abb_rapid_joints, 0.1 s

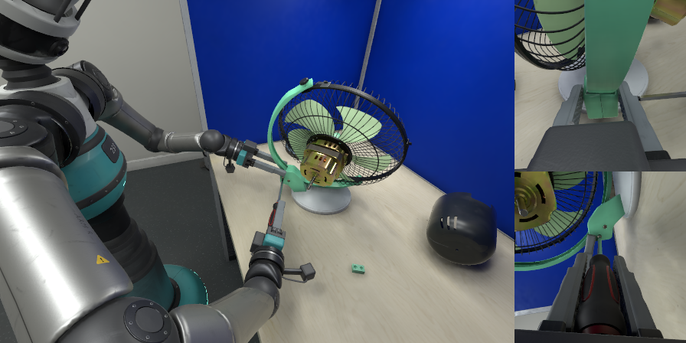R joints 74 62 -125 97 -129 -45 117, 424 -117 76, 50 86 -5, -23 8 -97, 30. L joints 18 33 -40 118 7 -43 32, 495 37 90, 84 -42 -35, -45 -89 0, 38. Torso joints 157. Camera 256 -515 507, 22 78 -58, 95 -30 -3
T_ROB_R: MoveAbsJ [73.6,61.9,-124.5,97.3,-128.6,-45.2,117.1], vmax, fine, tool0;
T_ROB_R: g_MoveTo 29.6;
T_ROB_L: MoveAbsJ [18.1,33.0,-39.9,117.7,6.6,-43.4,32.4], vmax, fine, tool0;
T_ROB_L: g_MoveTo 38.3;
Set_torso [156.9];

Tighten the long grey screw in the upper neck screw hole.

T_ROB_R: MoveAbsJ [68.8,62.4,-118.8,96.3,-131.5,-45.8,91.7], vmax, fine, tool0;
T_ROB_R: g_MoveTo 0.0;
T_ROB_L: MoveAbsJ [18.2,33.2,-40.1,117.7,7.2,-42.8,32.2], vmax, fine, tool0;
T_ROB_L: g_MoveTo 26.0;
